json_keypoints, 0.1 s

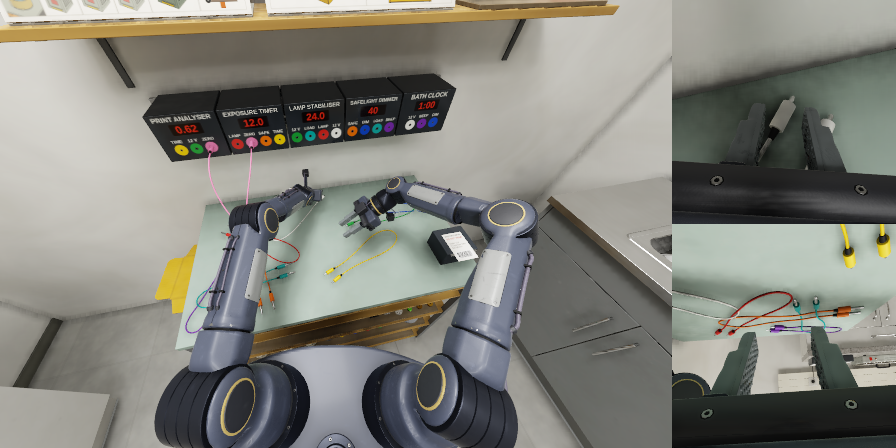R 546 -32 125, -20 76 -62, -97 -26 0, 43. L 830 104 32, 76 -12 -64, -15 -99 0, 30. Base. Head 0 50. Camera 52 -1 740, 64 0 -77, 0 -100 0
{"right": {"points": [569.7, -122.8, 199.1, 576.1, -23.4, 125.1, 515.1, -39.7, 124.8]}, "left": {"points": [739.0, 117.5, 108.3, 826.6, 78.9, 31.7, 834.0, 128.5, 31.5]}, "base": [0.0, 0.0, 0.000], "head": [0.000, 0.871]}

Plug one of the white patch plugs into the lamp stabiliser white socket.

{"right": {"points": [569.6, -122.8, 199.1, 576.0, -23.3, 125.2, 515.0, -39.6, 125.0]}, "left": {"points": [743.7, 116.9, 95.5, 831.3, 78.4, 18.9, 838.7, 128.0, 18.8]}, "base": [0.0, 0.1, 0.000]}
